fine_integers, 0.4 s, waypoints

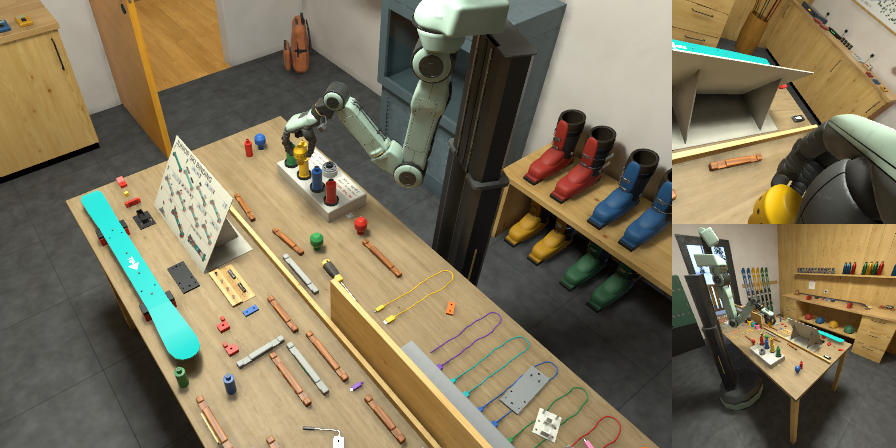R 446 -177 1121, 1 1 -100, 86 -52 0, 39, tips 19 25 149, 31 83 150, 8 84 150, -13 51 68. Base. Camera 622 1339 2298, -14 -69 -71, -98 19 0
44599,-17737,112062,-27331,-15449,-118,3893,1935,2547,14867,3071,8344,14962,822,8356,14972,-1334,5136,6763,0,0,0

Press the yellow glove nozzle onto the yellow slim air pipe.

42827,-27881,112539,-28100,-14157,-32,2405,1959,3806,14663,3053,7851,14868,806,7754,14792,-1331,5056,6831,-14,0,-1
